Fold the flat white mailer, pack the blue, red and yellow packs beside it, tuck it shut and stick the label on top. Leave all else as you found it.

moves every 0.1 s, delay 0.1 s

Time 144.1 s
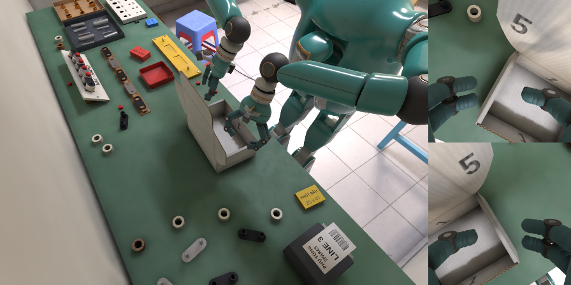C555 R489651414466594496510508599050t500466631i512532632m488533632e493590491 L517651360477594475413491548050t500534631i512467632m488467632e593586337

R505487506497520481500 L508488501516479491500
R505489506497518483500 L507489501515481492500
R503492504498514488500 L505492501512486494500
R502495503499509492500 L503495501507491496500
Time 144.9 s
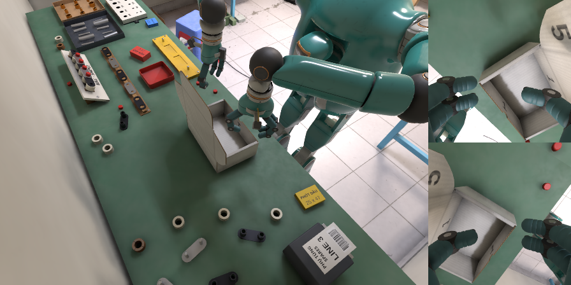C555 R493645417496600497545504589050t500466631i512532632m488533632e493590495 L521644362496600498401496513050t500534631i512467632m488467632e593586337

hold
hold
R500501501
hold
hold
R500501500
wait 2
Lt500502502i500498502m500498502
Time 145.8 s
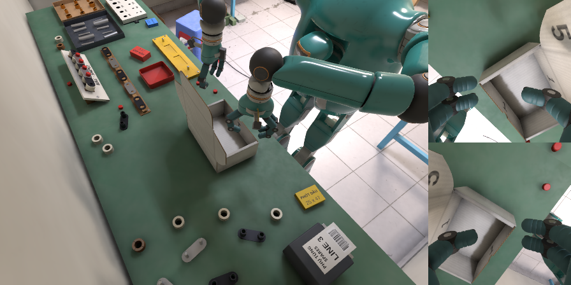C555 R493645418496600497545504589050t500466631i512532632m488533632e492590495 L521644362496600498401496513050t500534631i512466632m488467632e593586337

Lt500509509i500490509m500489509
Lt500523515i500475515m500475515
Lt500530513i500468512m500467512
Lt500527507i500472506m500472506
Lt500518501
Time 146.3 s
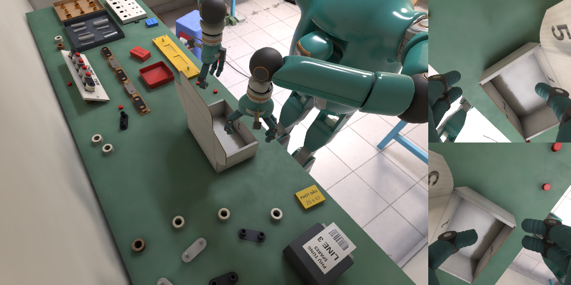C555 R493645418496600497545504589050t500466631i512532632m488533632e492590495 L521644362496600498401496513114t500564647i512434647m488433647e593586337

Lt500511499i500492500m500493500
hold
Li500499500m500499500
Rt500498502i500502502m500501502
Rt500490509i500511509m500510509
Rt500477515i500526515m500525515
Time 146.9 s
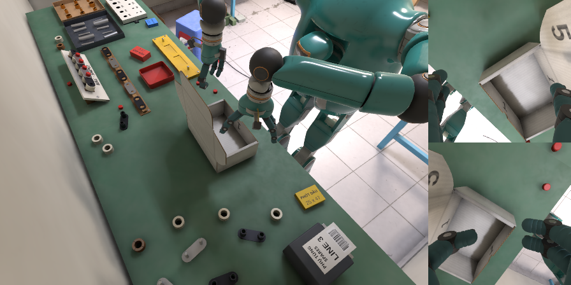C555 R493645418496600497545504589056t500463634i512536635m488536635e492590495 L521644362496600498401496513126t500575646i512426647m488426647e593586337

Rt500465512i500533512m500532512
Rt500474507i500528506m500528506
Rt500482500
Rt500492499i500507500m500508500
